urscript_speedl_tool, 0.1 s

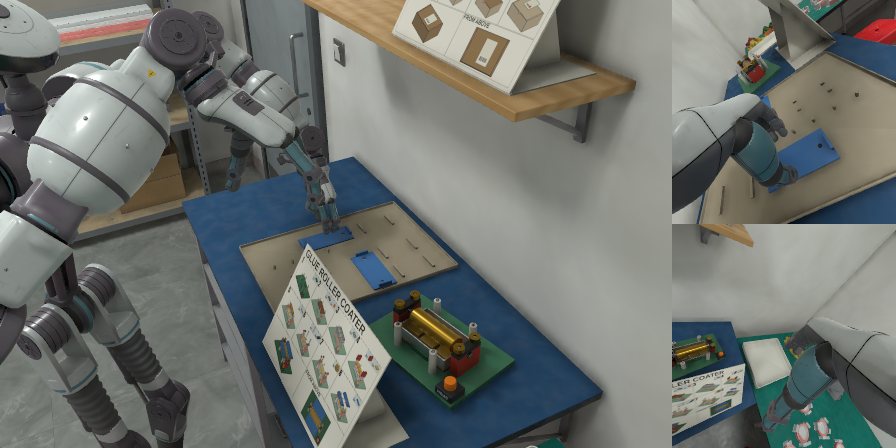R -126 472 809, 0 100 1, 93 0 -38, 119, tips 21 -14 152, 30 130 154, 6 130 155. L -102 1044 1571, 0 100 0, -40 0 91, 60, tips 21 -18 154, 30 -98 155, 6 -98 155. Base. Camera 1118, -3 56 83, 100 6 0

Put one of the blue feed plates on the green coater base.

speedl(in_tool([0.000, 0.000, 0.000, 0.00, 0.00, 0.00]), a=5) # right
rq_move(0) # right
set_thumb([0.000, 0.000, 0.000]) # right
set_index([0.000, 0.000, 0.000]) # right
set_middle([0.000, 0.000, 0.000]) # right
speedl(in_tool([0.001, -0.004, 0.052, 0.00, 0.00, 0.00]), a=5) # left
rq_move(126) # left
set_thumb([0.000, 0.000, 0.000]) # left
set_index([0.000, 0.000, 0.000]) # left
set_middle([0.000, 0.000, 0.000]) # left
set_base([0.000, 0.000, 0.00])
